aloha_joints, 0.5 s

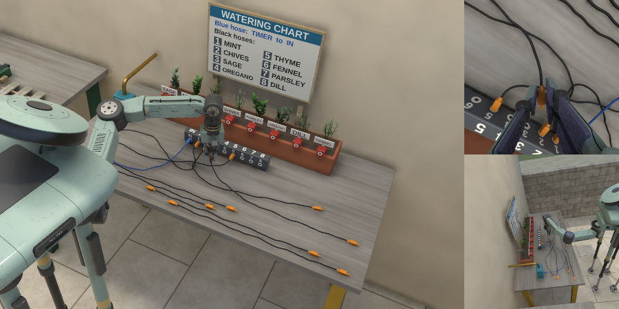R joints -35 104 83 92 -105 -96 -100, 743 -116 81, -2 -1 -100, -66 75 1, 13. Torso joints 591. Base. Camera -378 -838 1320, 64 36 -67, 54 -84 6
[-0.614, 1.811, 1.452, 1.607, -1.835, -1.681, -1.741, 0.11, 0.591, 0.000, 0.000, 0.000]

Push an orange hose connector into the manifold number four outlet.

[-0.523, 1.780, 1.474, 1.433, -1.780, -1.701, -1.277, 0.00, 0.591, 0.000, 0.000, 0.000]
